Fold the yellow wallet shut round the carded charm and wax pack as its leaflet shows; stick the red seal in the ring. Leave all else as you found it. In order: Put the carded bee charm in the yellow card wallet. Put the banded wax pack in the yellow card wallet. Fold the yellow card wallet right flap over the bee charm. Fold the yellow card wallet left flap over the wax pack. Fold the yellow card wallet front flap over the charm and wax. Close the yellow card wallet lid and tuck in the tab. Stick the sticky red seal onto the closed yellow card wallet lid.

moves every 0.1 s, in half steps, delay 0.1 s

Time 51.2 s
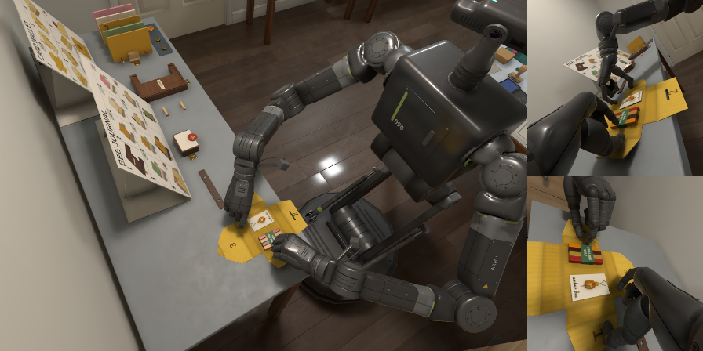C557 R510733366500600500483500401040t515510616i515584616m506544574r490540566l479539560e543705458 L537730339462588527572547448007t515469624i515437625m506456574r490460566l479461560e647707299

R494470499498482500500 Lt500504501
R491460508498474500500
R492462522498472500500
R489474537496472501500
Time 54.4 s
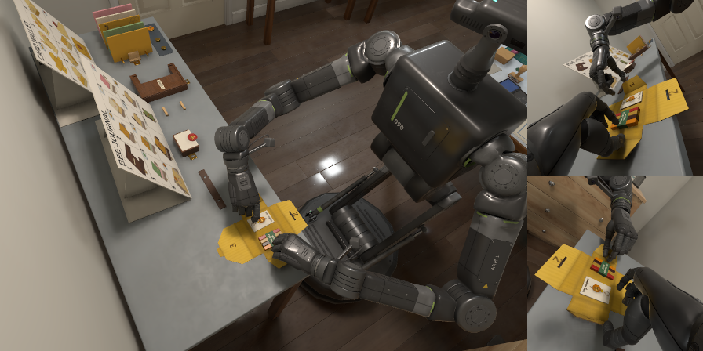C557 R513724366502600495535494406040t515510615i515584616m506544574r490540566l479539560e537698454 L537730339462588527572547448008t515470624i515437625m506456574r490460566l479461560e647707299

hold
hold
Rt500499500
R501498504
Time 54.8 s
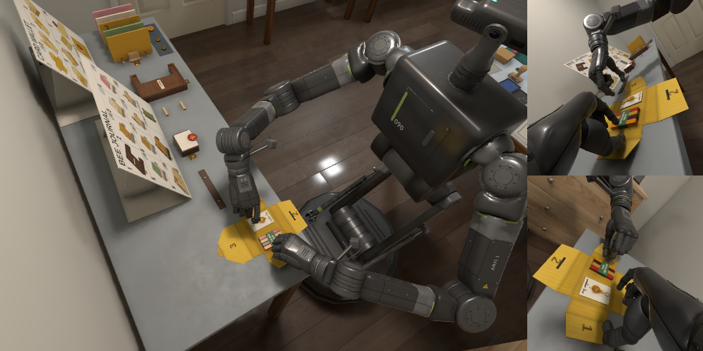C557 R513724365502600495534495406039t515510615i515584616m506544574r490540566l479539560e537698454 L537730339462588527572547448008t515470624i515437625m506456574r490460566l479461560e647707299

R494504513500508500500
R486508523502516500500
R479514528502526502500
R478516524502532502500
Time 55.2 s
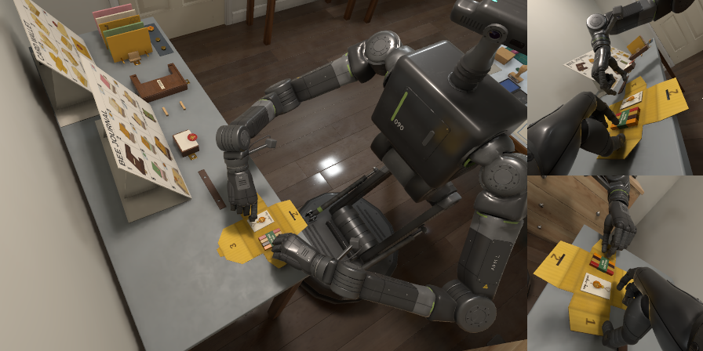C557 R511726368501600496528496404040t515509615i515584616m506544574r490540566l479539560e537699456 L537730339462588527571547448008t515470624i515437625m506456574r490460566l479461560e647707299

R479526518504538501500
R481528510504542501500
R489528498504542501500
R497522486504540501500
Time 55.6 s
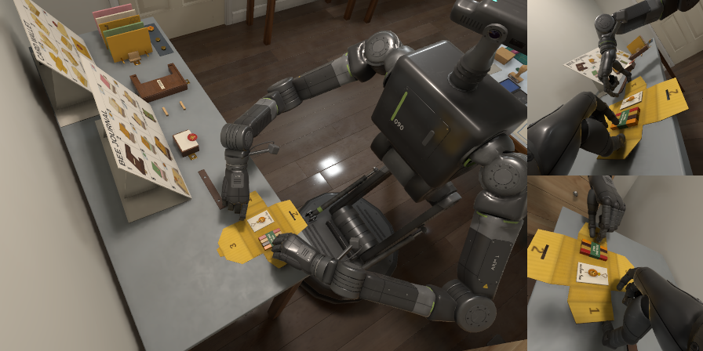C557 R507732371500600499498499400040t515509615i515584616m506544574r490540566l479539560e540702462 L537730339462588527572547448008t515470624i515437625m506456574r490460566l479461560e647707299

R503508483502526500500
R506492487
R508482488
R511478484
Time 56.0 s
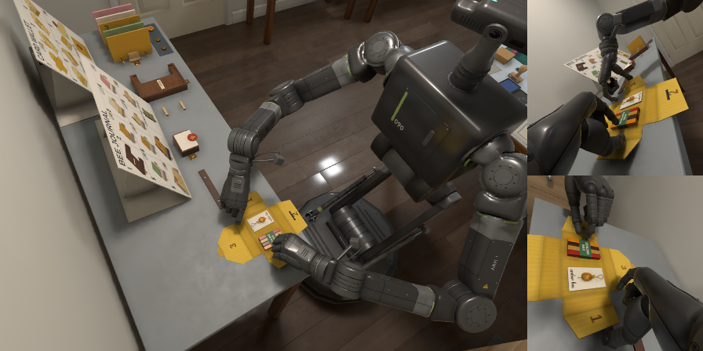C557 R508732368500600500486500401040t515509615i515584616m506544574r490540566l479539560e541704460 L537730339462588527572547448008t515470624i515437625m506456574r490460566l479461560e647707299

R512478479504500499500
R514480477510498500500
R516486477514498499500t500500501
R516490477514498497500
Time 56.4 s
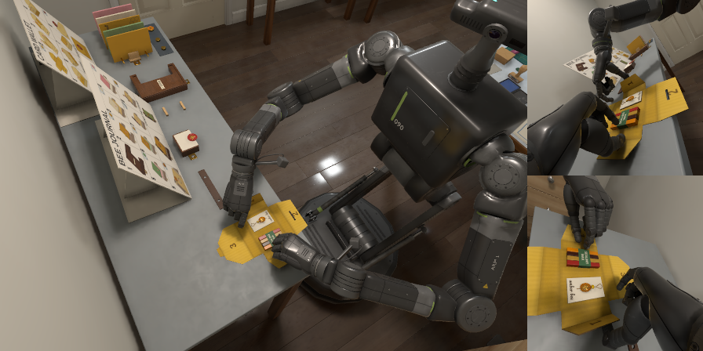C557 R510728364500600505487505401040t515509615i515584616m506544574r490540566l479539560e539701454 L537730339462588527572547448008t515470624i515437625m506456574r490460566l479461560e647707299

R514494477514498497500
R514494477514498499500t500501500
R514498477516498499500
R514500479516498497500
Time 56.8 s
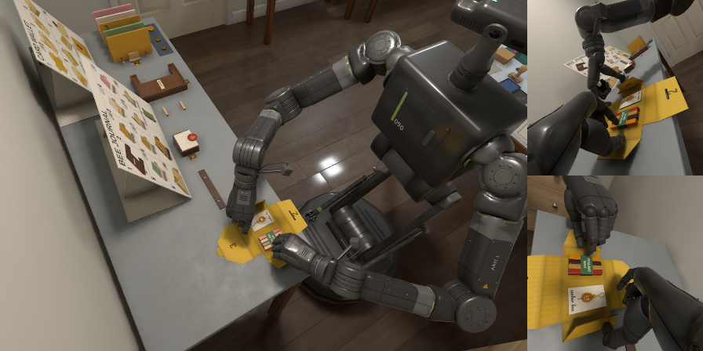C557 R512728360501599514488514402041t515509616i515584616m506544574r490540566l479539560e538699448 L537730339462588527572547448008t515470624i515437625m506456574r490460566l479461560e647707299

R514504479516498497500
R513506481514498499500t501501499
R511508484514498499500
R512508486514498499500
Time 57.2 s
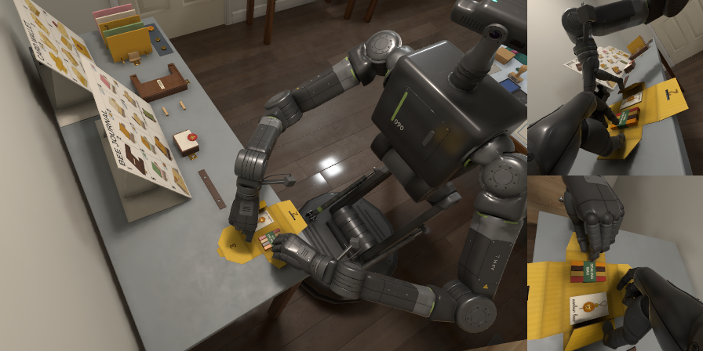C557 R515729356503597526490526404040t515510615i515584616m506544574r490540566l479539560e537696438 L537730339462588527572547448008t515470624i515437625m506456574r490460566l479461560e647707299

R510508488514498499500
R509508492514498499500
R505506495512498500500
R502504500508498500500
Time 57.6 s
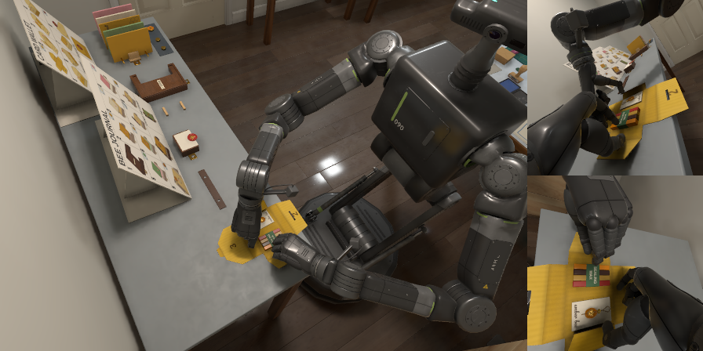C557 R517731354503594534492534406039t515510615i515584616m506544574r490540566l479539560e537694433 L537730339462588527571547448008t515470624i515437625m506456574r490460566l479461560e647707299

hold
R501502504502500500500
Ri500501501
Rt500499501
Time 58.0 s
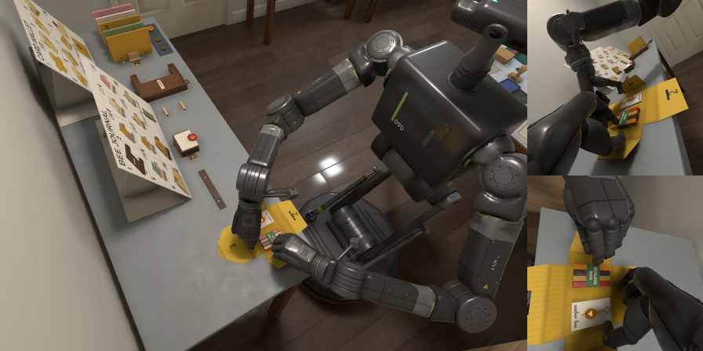C557 R517731354503593536492536407039t515510615i515584616m506544574r490540566l479539560e537693431 L537730339462588527571547448008t515470624i515437625m506456574r490460566l479461560e647707299

hold
hold
R501464506498498498500t500501499i500500499 Lt499505501
R500430510496496499500t501507491i501494491
